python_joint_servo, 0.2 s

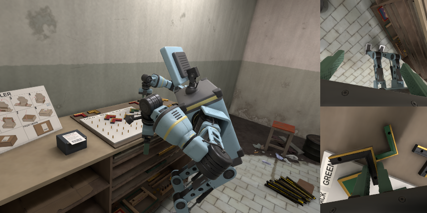R joints 117 78 -72 114 -85 104 131, 429 -418 957, 0 0 -100, -100 7 0, 15. L joints 132 84 -72 118 -62 105 -138, 371 382 1043, 1 -26 -97, 0 -97 26, 110. Torso joints 354. Base. Camera 367 1129 1486, -5 -94 -34, -99 1 11
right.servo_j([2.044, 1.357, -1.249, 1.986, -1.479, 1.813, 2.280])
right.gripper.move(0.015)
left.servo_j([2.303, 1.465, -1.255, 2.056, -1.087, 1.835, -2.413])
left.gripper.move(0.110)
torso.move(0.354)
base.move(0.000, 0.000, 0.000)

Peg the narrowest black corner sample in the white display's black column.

right.servo_j([2.094, 1.320, -1.300, 2.043, -1.458, 1.800, 2.212])
right.gripper.move(0.000)
